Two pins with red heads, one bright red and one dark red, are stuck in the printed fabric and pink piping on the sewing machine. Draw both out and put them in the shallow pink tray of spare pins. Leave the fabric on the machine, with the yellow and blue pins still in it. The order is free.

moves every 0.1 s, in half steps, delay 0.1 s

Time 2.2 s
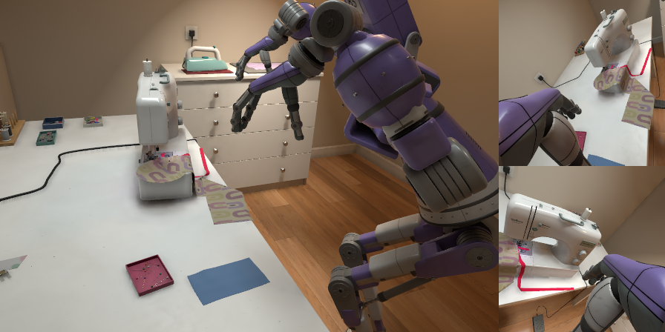C525 R507559539500600500408500540096t515488623i521606624m504606625r487607622e571530590 L511558415500600500592500460096t515512623i521394624m504394625r487393622e577561376

hold
Lm500502500
Li498500500m500519499r500511501
L500500500i496500500m500544485r500542494
Li495500500m502556462r502564467
Lm502543456r503552448
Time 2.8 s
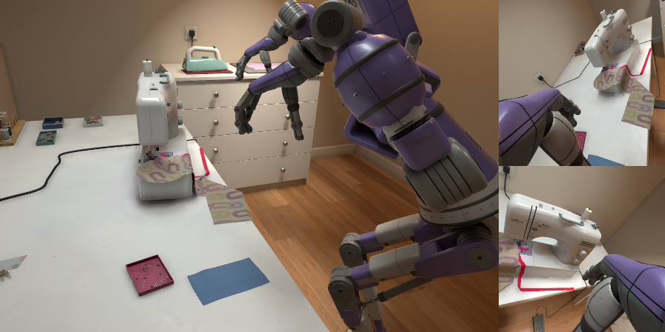C525 R507559539500600500408500540096t515488623i521606624m504606625r487607622e571530590 L511558415500600500592500460081t515512623i518394624m504437611r488435615e577561376

Li498500500m502519468r503525455
Lr501503475
Lm500501494r500500492
Lm500500495r500500496
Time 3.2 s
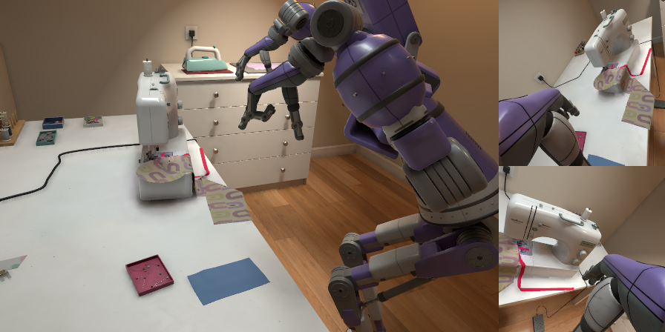C525 R507559539500600500408500540096t515488623i521606624m504606625r487607622e571530590 L511558415500600500592500460072t515512623i516395624m506456578r490459568e577561376

Rt507504501i500503499m500501500
Rt537527501i501509496m500509499r500504499
Rt558557487i503525486m500522495r499513495
Rt552582467i505531479m500539482r497528485
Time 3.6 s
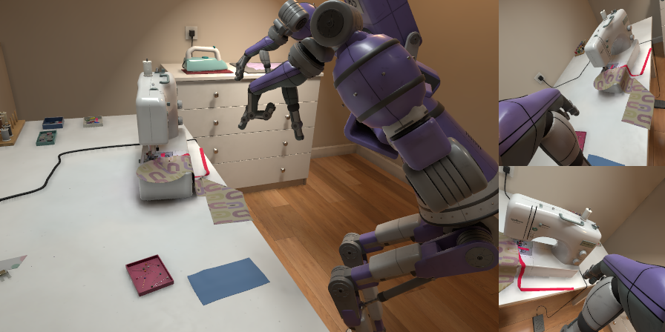C525 R507559539500600500408500540090t550511624i522614621m504616624r487611620e571530590 L511558415500600500592500460072t515512623i516395624m506456574r490460567e577561376

Rt512589453i505530475m500536479r495531480
Rt487564463
Ri501506493m501510491r498511489
Rt486511495i500503496r499505495
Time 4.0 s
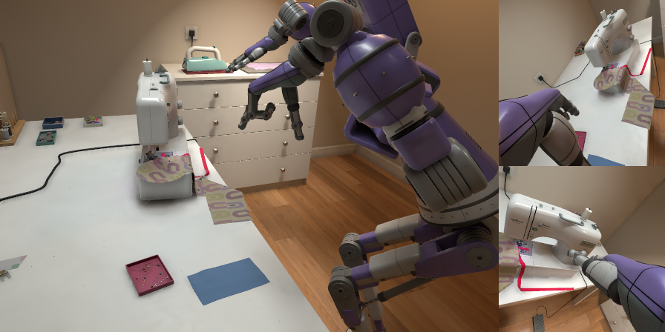C525 R507559539500600500408500540033t564599577i526641600m504652604r483642601e571530590 L511558415500600500592500460072t515512623i516395624m506456574r490460566e577561376

Rt492505498r500503497
R496524493500494503500 L488512522497506503500t500494501i499505501
R490560480498486507500t497502499 L469528555493516507500t500489501i499511501
R483584472497482508500t499501499 L458540576492522510500t500488501i500511501
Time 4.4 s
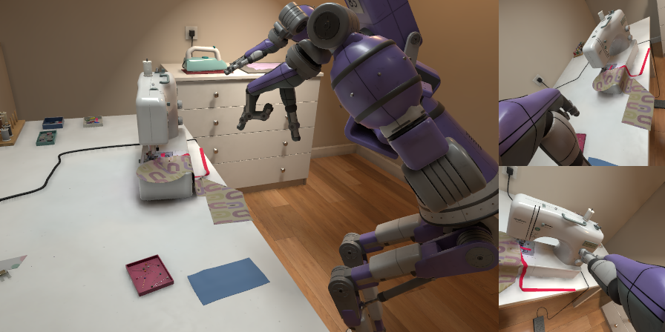C525 R506565537498600500406498535029t556603575i526641601m505654602r482645598e571533591 L508561420498600498589501455064t515507624i515400625m506456574r490460566e575561377

R481590471497480508500 L454544580492522510500t500489499i500512496
R483590470498478510500 L455544579491522511500t500490494i500513488
R483590470497478511500 L455544582491522511500t500488487i501514483
R484588471497480511500 L457542580492522510500t500489484i501511487
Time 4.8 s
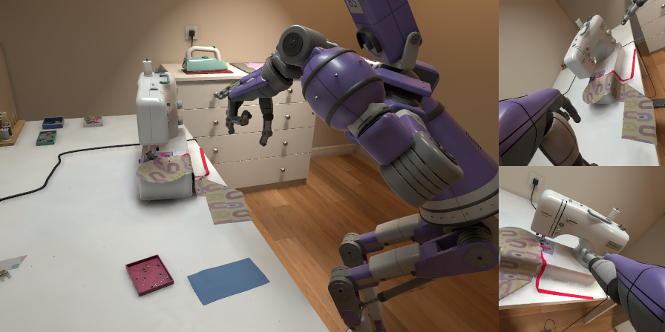C525 R501585530491600497402491520028t556604574i526641601m505654602r482645598e568545593 L498570437489599492580504440039t515492619i515419614m506456574r490460566e565559379

R484590471497480511500 L455542579492522510500t501490487i502510493
R483588470497480508500 L457542577492522512500t501489493i501510498
R483588470497480508500 L457542580492524512500t501490498i501511500
R483588472497480511500 L455542579491524511500t501488499i501512500
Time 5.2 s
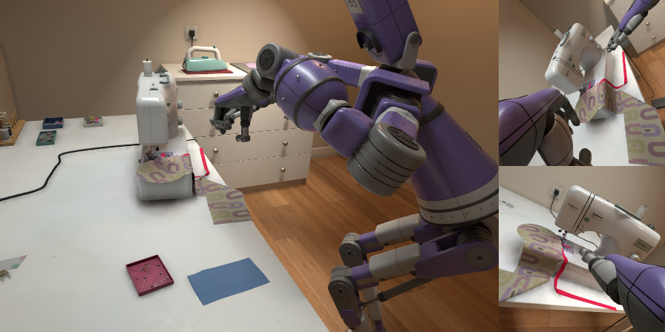C525 R497605523485599493401485505028t556604574i526641601m505654602r483645598e566559593 L488580455480597488568505427020t517478606i517431608m506456574r490460566e552557384

R483588472497480511500 L455542579492522510500t501492500i501505500
R483590470497480511500 L455544579494522511500i501505500
R483588470498480510500 L456542576492522512500t500495500i500503500
R484588471497480508500 L458542573491520511500t500499500i500503499r500500499
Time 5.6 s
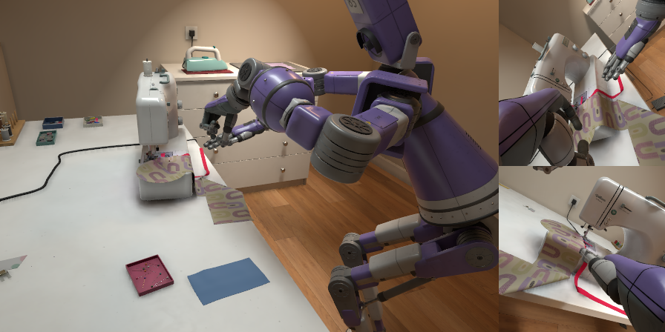C525 R493624517478597488403477490028t556604574i526641601m505654602r483645598e565573590 L477589472471595486554504416007t517470607i518439608m506456574r490460566e537557393

R483588472495480510500e502534493 L459538570492518510500t501495497i502511495m500500498r500500497e447490549
R488566478497484508500e502542485 L459538568494518508500t500499500i500501500m501500500r499500500
R495528491 L459534562494518508500t500497499i500504499m501500500r499500500
L460536561494518508500t501489496i501506497m500500498r500499498
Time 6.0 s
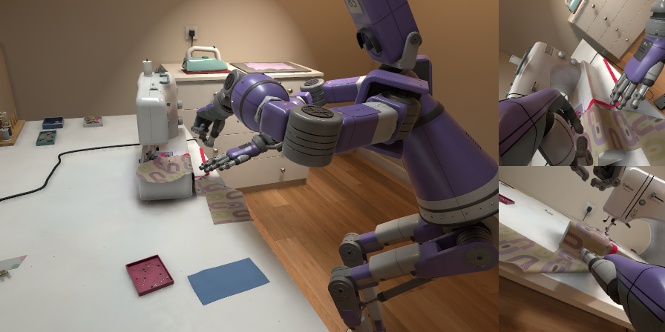C525 R491638512475596484406472480028t556604574i526641601m505653602r483645598e565581587 L468597487463592485542502409001t518466606i519443607m507457574r490460565e526556405

L462532556494514508500t500500501i500497501m499500501r500500501
L464532555495514507500i499495502e467492549
L464532555495514507500m500500502e469496550
L473522541497510506500
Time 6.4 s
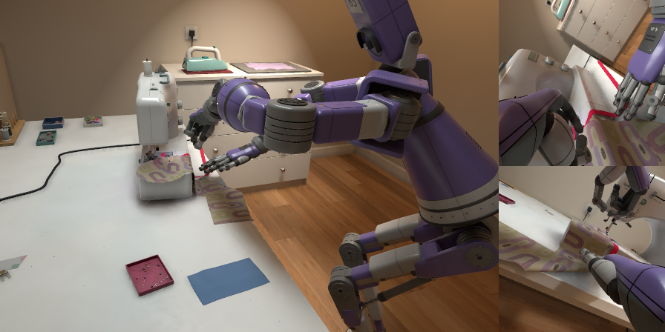C525 R491638512475595484406472480028t556604574i526641601m505653602r483645598e565581588 L460604500457589486531500405002t518465606i518441607m506457574r490460566e518555416

L488510516498504504500
hold
L501500499
hold
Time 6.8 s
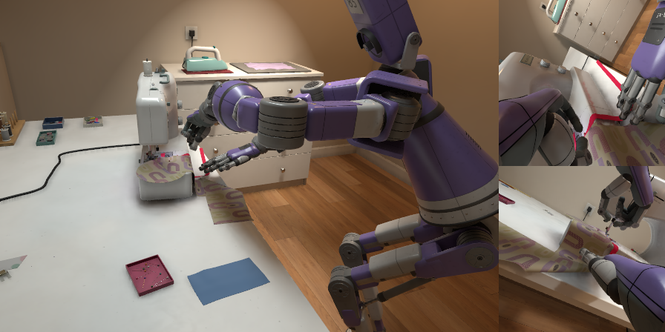C525 R491638512475595484406472480028t556604574i526641601m505653602r483645598e565581588 L458606502455588486529500404003t518466607i518441608m506457574r490460566e517556418

R490510498 L491506505501502499500
R478526496 L478512509
R478536496 L471518513500502497500
R487532498 L470518514502504496500
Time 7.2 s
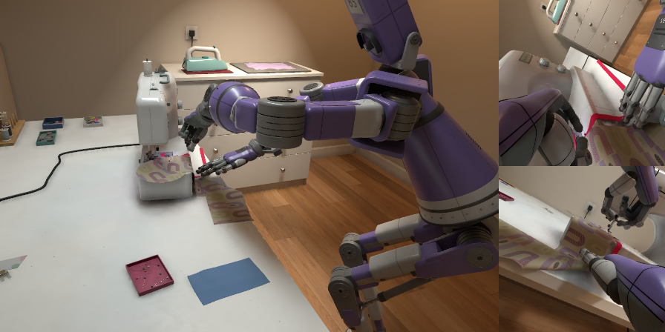C525 R487642512475596484406472480028t556604574i526641601m505653602r483645598e564584585 L454608504456589487528500404003t518466607i518440608m506457574r490460566e516556421

R496528498 L470518514e489496526
R499526501 L471518513501502499500e487494531
R499518501 L474516510
Ri501503496m499499501 L481518506499502499500
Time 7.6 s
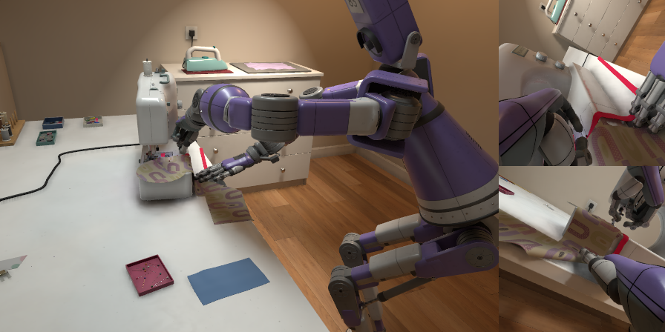C525 R486647512474595484406471480030t556604574i526642599m505655600r483646596e565587583 L448612507457590488526500404003t518466607i518440608m506457574r490460566e513556427

Ri501501498 L490518504
R501508501i501502496r499498502 L493518501500500500500
Ri500501497m499497503r499497503 L499512501
Ri500501497
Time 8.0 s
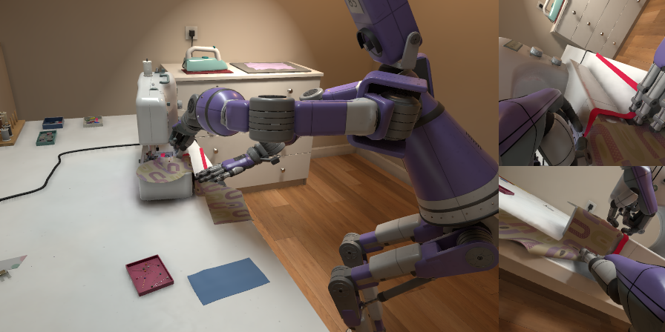C525 R486647512473595484407470480030t556604574i527643598m505655600r483647595e565588583 L447615507458590488526500403003t518466606i518440608m506457574r490460566e513557429

Ri501501496
Ri501501496m499497504r500496504
Ri501502495
Ri500501500m499496505r500495505
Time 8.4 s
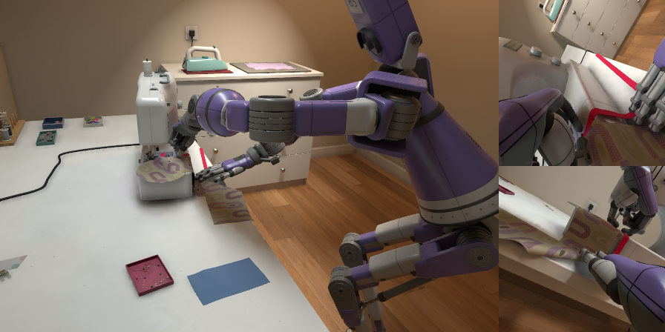C525 R486647512473595484407470480031t556604574i527644595m505655600r482646595e565588583 L447615507458590488526500403002t517466606i518440608m506457574r490460566e513557429

Ri499498503r500495506
Ri499498504m499495505
Ri500499501 Lt501500500
Rm499495505r499495506
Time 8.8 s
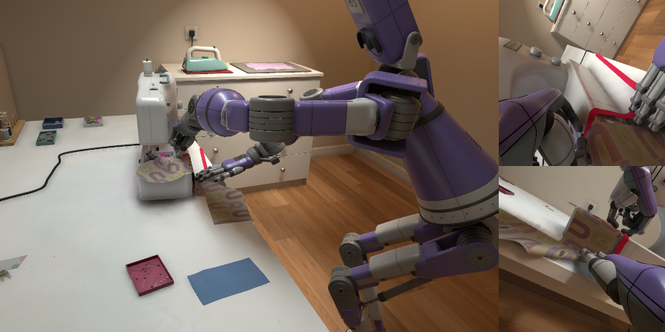C525 R486647512473595484407470480030t556604574i527643597m504654601r483646596e565588583 L447615507458590488526500403002t517466606i518440608m506457574r490460566e513557429

hold
Lt500496500i500504500
Rm499496505 Li501505500
hold
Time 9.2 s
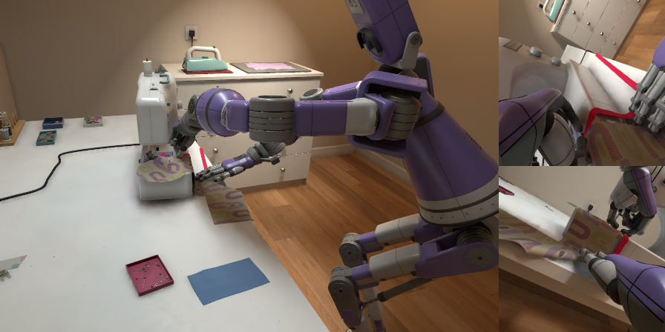C525 R486647512473595484407470480030t556604574i527643596m504653601r482645597e565588583 L447615507458590488526500403000t517463606i518443608m506457574r490460566e513557429

Lt500498500i500505500
Rr500495506 Li500504500
Li500504500
Lt500497500i500504499
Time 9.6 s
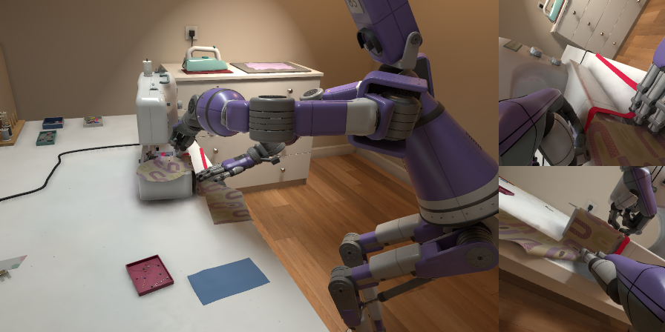C525 R486647512472595484407469480030t556604574i527643596m504654602r482645597e565588583 L447615507458590489526500403000t517462606i519447608m506457574r490460566e513557429

Lt500497500i500504499
Rr500495505 Lt500501500i500501500
Rm500496505 Lt501498498i501503498m500500499r500500499
Lt501496498i501504498m500500497r501500497
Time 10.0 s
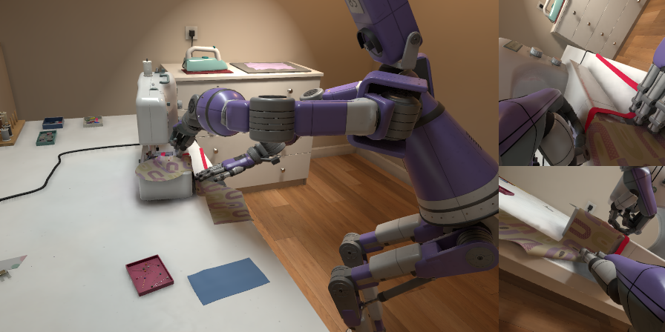C525 R486647512472595484407469480030t556604574i527643596m504654602r482645597e565588583 L447615507458590488526500403000t517462606i519448608m506457574r490460566e513557429

Li501504498
Rm500496504 Lm500500497r500500497
Rr500495505 Lm500500497r500500497
L500496500500502503500m500500497r500500497
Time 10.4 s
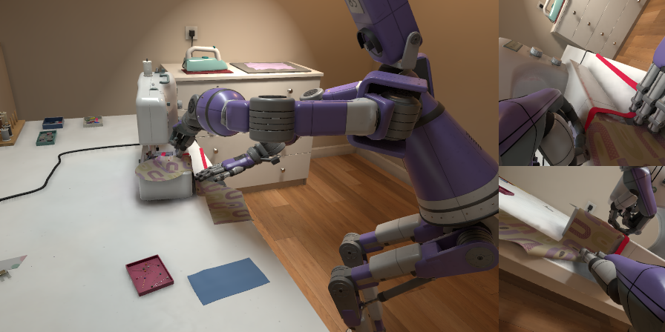C525 R486647512472595484407470480030t556604574i527643596m504654602r483645597e565588583 L447615507458590489526500403000t517461606i520448608m507457570r490460562e513557429

Rm500495504 L504488499498504507500m500500497r500500497
L507480499498506510500t501497499i500503498m500500497r500499497
L507476499497506511500t501498499m500499498r500499499
Rr499494506 L506476497497506511500r500499500
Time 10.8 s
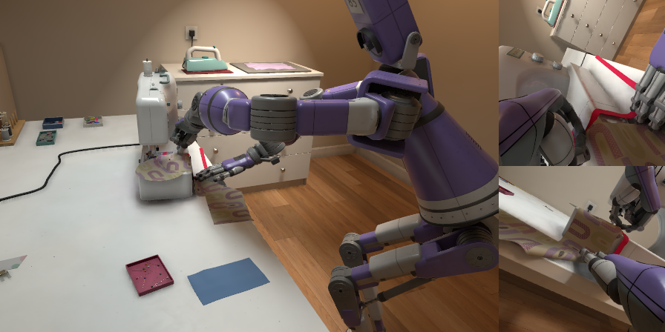C525 R486647512473595484407470480029t556604574i527643596m505653602r483645597e565588583 L448611507451586489522500402000t518461606i519449608m507456567r490459559e514555426

Rm499496505 L507478496498506510500m500500501
L506484497500504506500t500498499r500500501
R503510500
hold
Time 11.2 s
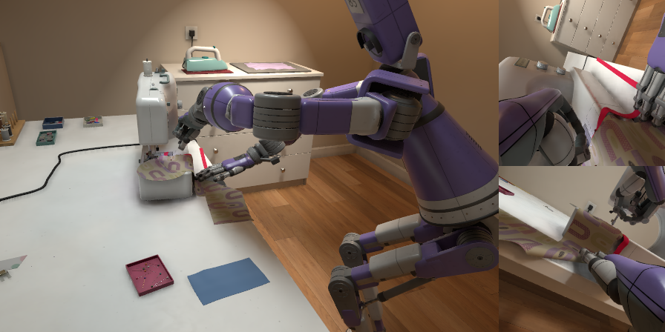C525 R486647511472595484407469480029t556604574i527643596m504653602r482645597e565588583 L449608506447584490519500402000t518461606i519449607m507456567r490459560e514554424

Lt500497499i500503499r500500499
Rr500495506 Li501503498m500499499r500499499
Li500503499m500499498r500499498
Rm500496504 L499502501t500498499i500502499m500500499r500499500
Lm500500501r500500501
L497502500
Lt501498499r500501501
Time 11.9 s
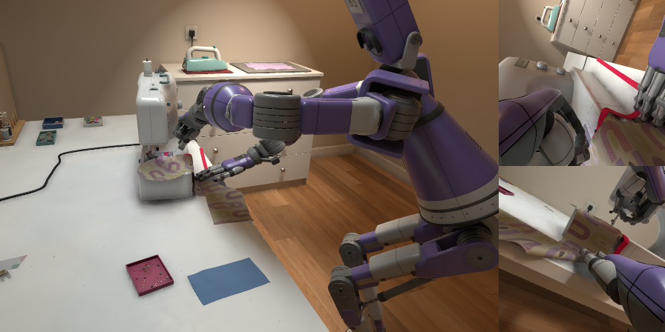C525 R486647511472595484407469480029t556604574i527643596m504653602r482645597e565588583 L449608507447584490519500402000t517460606i519449608m507456567r490458559e514554424

Rm500497505 Lt501499499m500500501
hold
L499504493t500499499i500501499
L503514473t500501500i500498500m500500502r500500502
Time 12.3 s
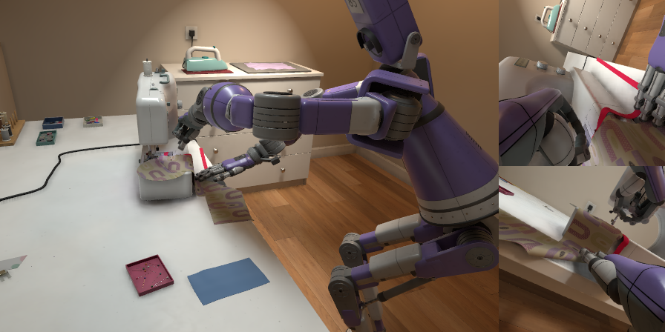C525 R486647511472595484407469480030t556604574i527643596m504654602r482645597e565588583 L449608506447584490519500402000t518461606i519449608m507456568r490459560e515554424

Rm500497503 L503522459t500504500i499493500r500501505
L502524458t500505500i499492500m500500502r500501505
Rm500494506 L503526468m499500502r500501504
Rm500498502r500495505 L502524485m499500502e506518486
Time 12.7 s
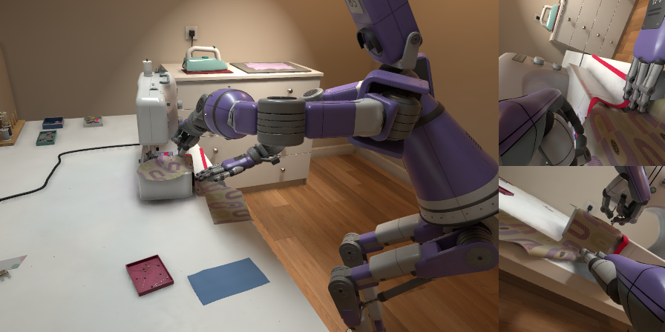C525 R486646512472595484407469480029t556604574i527643596m504653603r482644598e565588583 L450612499447584490519500402001t517465606i518442608m507456570r490460565e517556418

Rm500498501r500495504 L502520493m500500502e502512496
Rm500499500 L506510497m500500502e503502494
Rm500498500 L510504496t500500501m500500502e503494494
Rr500496504 L512504495m500500502e505488493
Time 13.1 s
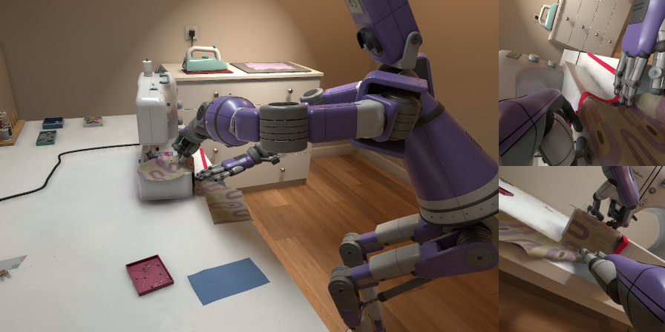C525 R486646511472595484407469480029t556604574i527643596m505653603r482644598e565588583 L451615497447584490519500402002t517466606i518441607m506456572r490460566e518557416

Rm500498500 L512504495m500500502
Rm500497501r500496505 L513504496t501501501
Rm499497503 L510500496i500500501
Rm499496504 L504488496
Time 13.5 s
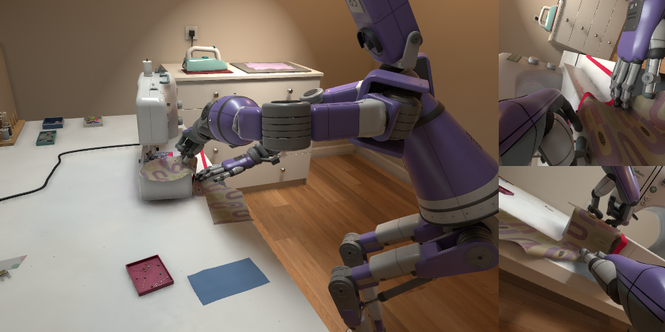C525 R486647512473595484407470480029t556604574i527643596m505653600r483645596e565588583 L454615496447584490519500402002t517465606i518440608m506456574r490460566e519556415

Rm499495505 L501482501500498497500t501501501
Rr500494506 L504484513503490489500
Rm499496506 L506490519507484480500
Rm499496506 L508492520508482479500t500500499i500500499
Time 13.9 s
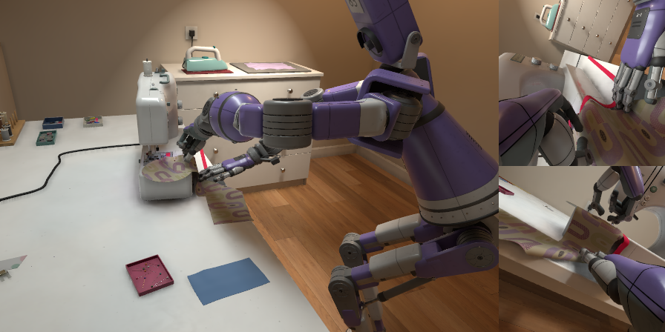C525 R486647511472595484407470480029t556604574i527643596m504652601r483645597e565588583 L455612497452587489524501403003t518466607i518440609m506456574r490460566e518554417

Rr499495506 L508494520508482479500
Rm500497504 L508496520507482478500
L508496520507482478500
Rm500497504r500495506 L506494522508482479500
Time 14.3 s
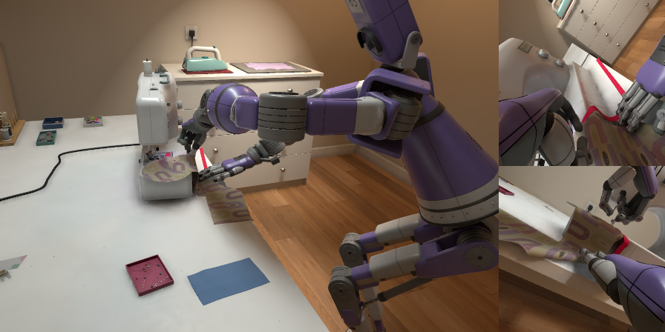C525 R486647511472595484407469480030t556604574i527643596m504653602r482645597e565588583 L458611502469594488537501407003t518466606i518440608m506456574r490460566e516552421

L505494517508486482500
L504498510505492490500
hold
hold
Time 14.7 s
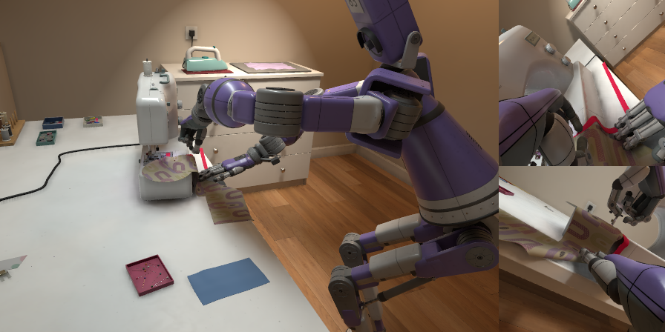C525 R486647511472595484407469480030t556604574i527643596m504654602r482645597e565588583 L459610505480597490545500411003t518466606i518440608m506456574r490460566e515552423

Rr500494506 L480506508499504501500
L465512515499510501500
L464516520499510501500
L468514516500508503500
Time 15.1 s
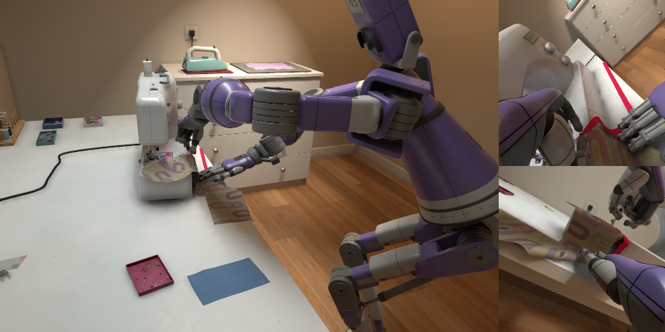C525 R486647511472595484407469480030t556604574i527643596m504654602r482645597e565588583 L455612507479597490541500409003t518466606i518440608m506456574r490460566e513553429

L480514508
L494516503
L499514501
L499512501
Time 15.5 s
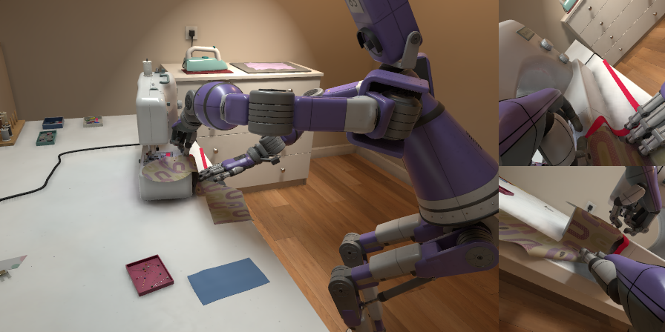C525 R486647511472595484407469480030t556604574i527643596m504654602r482645597e565588583 L451615509478597491539500408003t518466606i518440608m506456574r490460566e512555431

Rr499494506 L499508499
hold
hold
Rm500496503 Lt500500501
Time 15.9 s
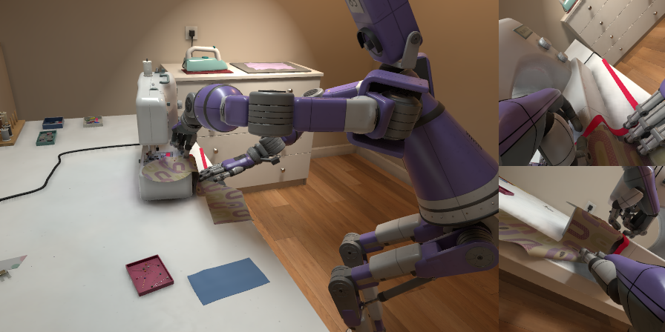C525 R486647511472595484407469480030t556604574i527643596m504654602r482645597e565588583 L451616509477597491539501408003t518466606i518440607m506456574r490460566e512555431

Lt499498501i500502501
Lt499496501i500504501
Li501505501
Lt500497500i500505500
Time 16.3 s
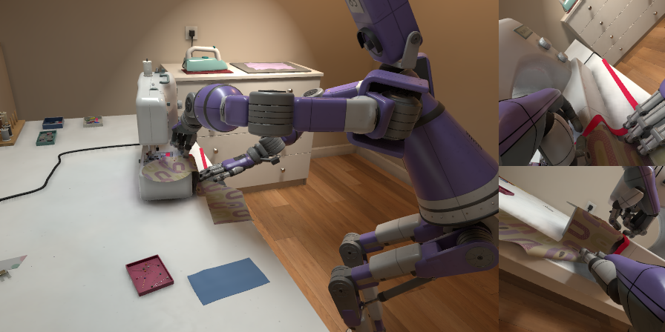C525 R486647511472595484407470480029t556604574i527643596m504653602r482645597e565588583 L451616509478597491539501408000t517463606i518442608m506456574r490460566e512555431

Rm500496504 Li501505500
Li501505500
Rm500496505r500494506 Lt501497500i501505499
Lt501501500i500501500
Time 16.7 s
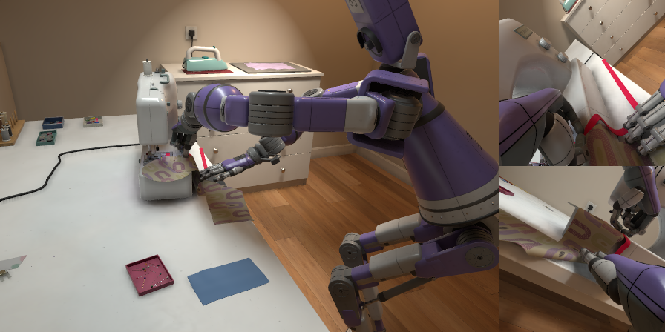C525 R486647511472595484407470480029t556604574i527643596m504653602r482645597e565588583 L451616509477597491539501408000t517462606i519447608m506456574r490460566e512555431

Lt501497498i500503498m500500499r500500499
Rm499497504 Lt501496497i500504497m500500497r500500497
hold
Li501504498m500500497r500500497
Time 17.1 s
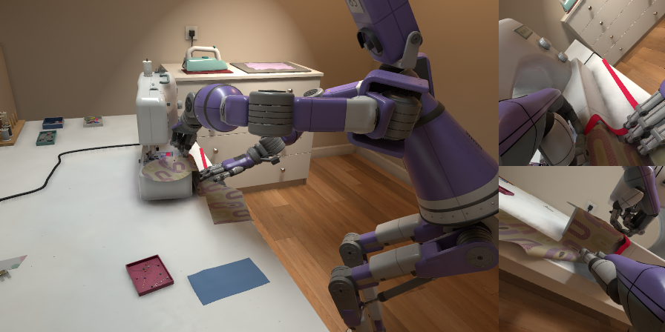C525 R486647511472595484407469480030t556604574i527643596m504653602r482645597e565588583 L451616509478597491539501408000t517462606i519448608m506456572r490460564e512555431

Lm500500497r500500497
Lm500500497
Lm500500497r500500497
hold
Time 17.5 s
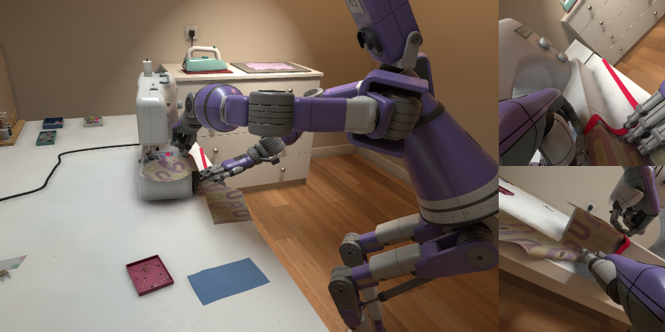C525 R486647511472595484407469480030t556604574i527643596m504653602r482645597e565588583 L451616509477597491539501408000t517462606i519448608m506456569r490460561e512555431

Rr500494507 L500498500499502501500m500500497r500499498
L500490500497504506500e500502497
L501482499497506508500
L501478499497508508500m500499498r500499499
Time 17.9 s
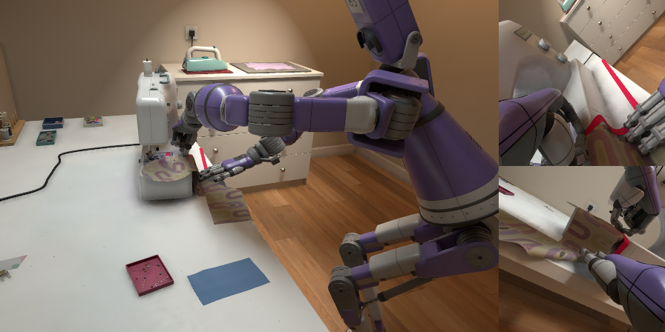C525 R486647511472595484407469480030t556604574i527643596m504653602r482645597e565588583 L451614508475596490537500407000t517462606i519448608m506456566r490459559e512555430

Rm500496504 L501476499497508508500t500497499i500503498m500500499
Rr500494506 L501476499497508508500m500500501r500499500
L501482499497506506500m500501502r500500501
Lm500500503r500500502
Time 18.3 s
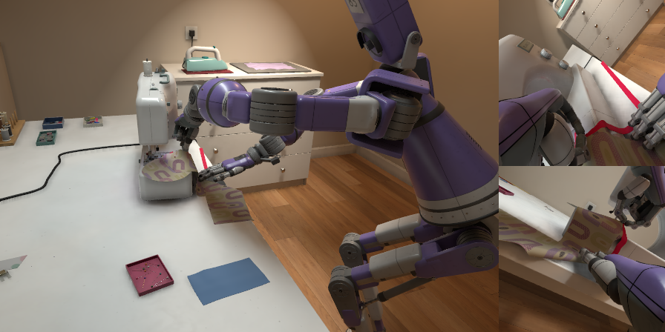C525 R486647511472595484407469480029t556604574i527643596m504653602r482645598e565588583 L452609508468594490531500405000t517462606i519448608m506456565r490458558e513552428

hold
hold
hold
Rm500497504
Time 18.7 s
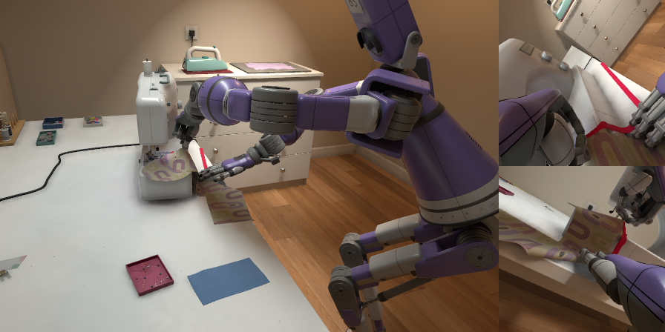C525 R486647511472595484407469480029t556604574i527643596m504653602r482645598e565588583 L452608508468594489531500405000t517462606i519448608m507456568r490458560e513552428

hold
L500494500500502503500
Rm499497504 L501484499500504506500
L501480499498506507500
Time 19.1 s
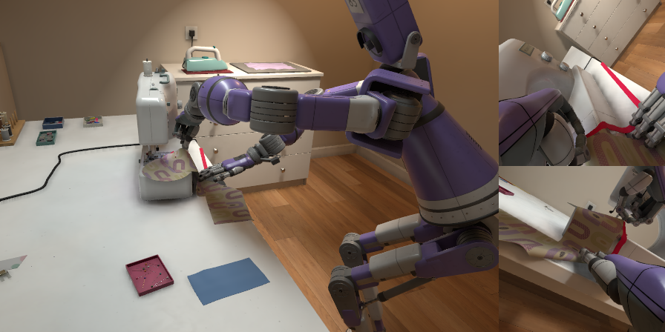C525 R486647511472595484407469480030t556604574i527643596m505654602r482645597e565588583 L452607508466594489530500405000t517462606i519448608m507456568r490458560e514552427

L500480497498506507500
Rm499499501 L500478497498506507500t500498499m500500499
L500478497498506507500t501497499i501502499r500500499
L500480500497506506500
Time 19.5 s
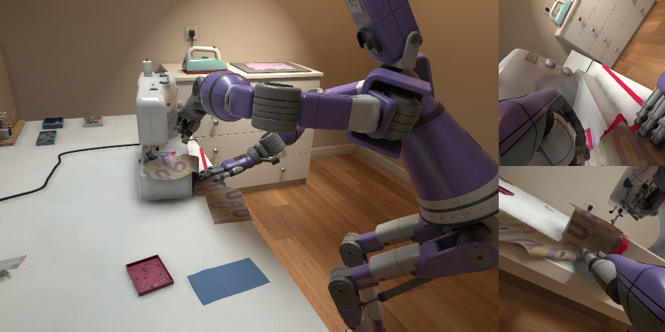C525 R486647511472595484407469480030t556604574i527643596m504654602r482645597e565588583 L452602507461591490526501403000t517460606i519449607m507456567r490458560e514550426

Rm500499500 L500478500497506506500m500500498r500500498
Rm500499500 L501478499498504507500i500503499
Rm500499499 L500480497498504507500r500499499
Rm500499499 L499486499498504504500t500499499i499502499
